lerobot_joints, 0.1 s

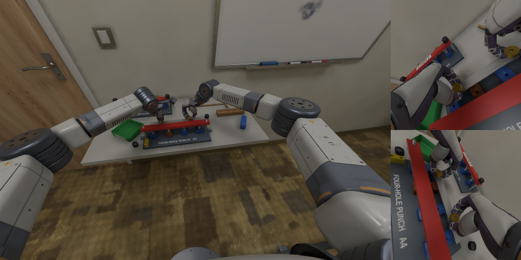R joints 85 23 -91 62 91 -49 -7, 714 -77 54, 0 -1 -100, 72 70 -1, 18, tips 17 30 124, 23 63 125, 5 63 124, -10 40 58, -21 41 52. L joints 80 22 -83 72 52 -66 54, 715 82 53, 0 -1 -100, -100 3 0, 19, tips 14 -30 124, 24 -63 125, 6 -64 125, -10 -41 57, -21 -41 52. Torso joints 557. Base. Head -9 44. Camera 130 -13 517, 72 -12 -69, -16 -99 0
{"right_j1.pos": 85.2, "right_j2.pos": 23.5, "right_j3.pos": -90.6, "right_j4.pos": 61.9, "right_j5.pos": 91.5, "right_j6.pos": -49.3, "right_j7.pos": -7.3, "right_grip.pos": 19, "right_thumb_x.pos": 16.6, "right_thumb_y.pos": 29.8, "right_thumb_z.pos": 123.7, "right_index_x.pos": 23.1, "right_index_y.pos": 62.8, "right_index_z.pos": 124.8, "right_middle_x.pos": 5.3, "right_middle_y.pos": 63.4, "right_middle_z.pos": 124.5, "right_ring_x.pos": -9.5, "right_ring_y.pos": 40.5, "right_ring_z.pos": 57.7, "right_little_x.pos": -21.4, "right_little_y.pos": 40.7, "right_little_z.pos": 52.1, "left_j1.pos": 80.4, "left_j2.pos": 21.7, "left_j3.pos": -83.3, "left_j4.pos": 71.7, "left_j5.pos": 51.9, "left_j6.pos": -66.2, "left_j7.pos": 54.0, "left_grip.pos": 20, "left_thumb_x.pos": 14.2, "left_thumb_y.pos": -29.5, "left_thumb_z.pos": 124.2, "left_index_x.pos": 23.6, "left_index_y.pos": -63.0, "left_index_z.pos": 124.7, "left_middle_x.pos": 5.6, "left_middle_y.pos": -64.2, "left_middle_z.pos": 124.7, "left_ring_x.pos": -10.2, "left_ring_y.pos": -40.9, "left_ring_z.pos": 57.2, "left_little_x.pos": -21.4, "left_little_y.pos": -41.0, "left_little_z.pos": 51.5, "t1.pos": 556.8, "forward.pos": 0.0, "left.pos": 0.0, "turn_left.pos": 0.0, "pan.pos": -9.2, "tilt.pos": 43.6}

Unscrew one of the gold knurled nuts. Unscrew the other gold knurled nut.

{"right_j1.pos": 81.8, "right_j2.pos": 18.7, "right_j3.pos": -81.7, "right_j4.pos": 48.0, "right_j5.pos": 104.6, "right_j6.pos": -59.9, "right_j7.pos": -42.6, "right_grip.pos": 3, "right_thumb_x.pos": 16.2, "right_thumb_y.pos": 49.8, "right_thumb_z.pos": 116.7, "right_index_x.pos": 22.4, "right_index_y.pos": 53.6, "right_index_z.pos": 121.8, "right_middle_x.pos": 5.3, "right_middle_y.pos": 54.4, "right_middle_z.pos": 120.5, "right_ring_x.pos": -10.5, "right_ring_y.pos": 41.5, "right_ring_z.pos": 56.7, "right_little_x.pos": -21.1, "right_little_y.pos": 40.9, "right_little_z.pos": 51.8, "left_j1.pos": 80.7, "left_j2.pos": 16.2, "left_j3.pos": -83.6, "left_j4.pos": 68.2, "left_j5.pos": 45.0, "left_j6.pos": -78.5, "left_j7.pos": 73.8, "left_grip.pos": 4, "left_thumb_x.pos": 17.2, "left_thumb_y.pos": -47.5, "left_thumb_z.pos": 118.2, "left_index_x.pos": 22.6, "left_index_y.pos": -58.0, "left_index_z.pos": 122.7, "left_middle_x.pos": 5.6, "left_middle_y.pos": -57.2, "left_middle_z.pos": 121.7, "left_ring_x.pos": -10.4, "left_ring_y.pos": -41.1, "left_ring_z.pos": 56.9, "left_little_x.pos": -20.9, "left_little_y.pos": -40.7, "left_little_z.pos": 51.7, "t1.pos": 556.9, "forward.pos": 0.0, "left.pos": -0.1, "turn_left.pos": 0.0, "pan.pos": -9.2, "tilt.pos": 43.6}
